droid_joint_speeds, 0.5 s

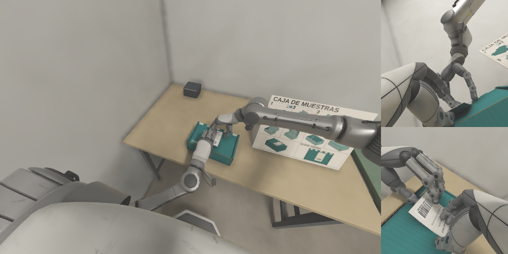R joints 73 42 -83 105 91 -40 -11, 569 16 876, -9 2 -100, 9 100 2, 35, tips 14 25 134, 25 77 135, 6 75 134, -11 77 131. L joints -5 16 -46 109 -92 -43 96, 507 47 897, 88 -8 -47, -47 -1 -88, 37, tips 14 -21 133, 25 -74 136, 6 -74 136, -12 -74 132. Torso joints 725. Base. Camera 124 25 1421, 61 22 -76, 33 -94 0

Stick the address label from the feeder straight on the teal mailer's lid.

[0.00, 0.00, 0.00, 0.01, -0.01, 0.00, 0.01, 0.64, 0.000, 0.000, 0.000, 0.000, -0.003, 0.000, 0.000, 0.004, 0.000, 0.000, 0.000, 0.000, -0.05, 0.02, -0.03, 0.05, -0.04, -0.02, 0.01, 0.69, 0.001, -0.010, 0.001, 0.000, 0.000, 0.000, 0.000, 0.000, 0.000, 0.000, 0.000, 0.000, 0.000, 0.000, 0.000, 0.000]
